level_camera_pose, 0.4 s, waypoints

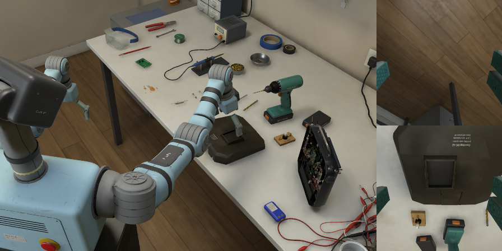R 147 918 992, 19 98 10, -46 0 89, 120. L -439 969 1082, 0 100 0, -98 0 18, 120. Camera 1043, 0 68 73, 100 0 0
R537730498519598510454500589120 L390742521500600500402500518120

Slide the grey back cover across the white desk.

R537730498519598510454500589088
